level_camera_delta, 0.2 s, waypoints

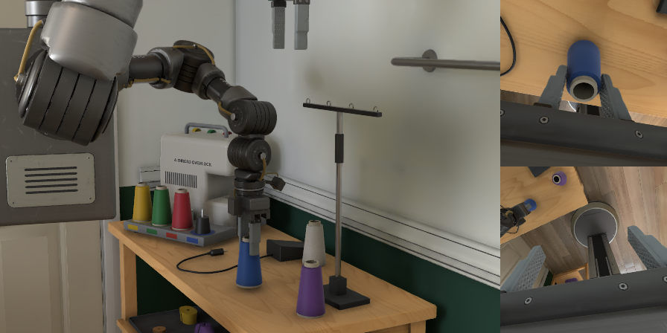R 68 5 1311, 0 100 0, 27 0 -96, 110. L -2 451 1584, 0 100 0, 44 0 -90, 42. Base. Camera 544, 0 17 99, 100 0 0

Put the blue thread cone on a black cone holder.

R499500500 L495470517501499499497
